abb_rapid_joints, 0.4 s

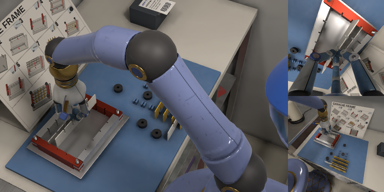R joints -2 34 -10 94 7 53 -8, 552 -50 906, 0 0 -100, 100 -6 0, 0, tips 0 -10 147, 6 4 146, -6 4 146. Torso joints 503. Base. Camera 6 505 1912, 31 -55 -78, -88 -48 -2
MoveAbsJ [-1.6,33.7,-10.4,93.9,7.4,53.2,-8.2], vmax, fine, tool0;
g_MoveTo 0.0;
Set_thumb [0.0,-9.5,146.5];
Set_index [5.5,3.6,146.4];
Set_middle [-5.9,3.6,146.0];
Set_torso [502.9];
Set_base [0.0,0.0,0.0];

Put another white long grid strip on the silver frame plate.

MoveAbsJ [-1.7,34.9,-10.4,92.3,7.2,54.8,-7.9], vmax, fine, tool0;
Set_thumb [0.0,1.1,141.0];
Set_index [-8.0,-4.3,136.7];
Set_middle [6.5,-3.9,137.8];
